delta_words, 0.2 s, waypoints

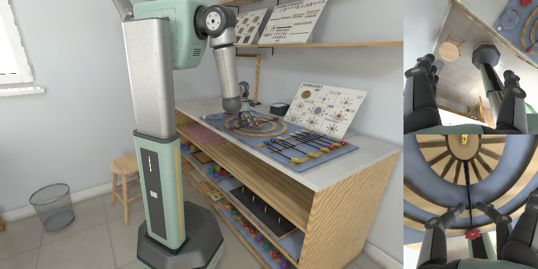R 264 465 1291, 5 99 -10, 49 -11 -87, 18, tips 0 -20 145, 23 102 130, 0 16 147, -23 102 130. L -222 -7 1557, 0 100 0, 84 0 -53, 126, tips 0 76 145, 23 -74 147, 0 -74 147, -23 -74 147. Base. Camera 1308, -1 38 92, 100 2 0

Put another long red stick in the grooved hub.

R right 9 up 16 near 6 ccw 3 close 1t500501500i500501499m500500500r500501499 L right 0 tipaway 0 B500500500
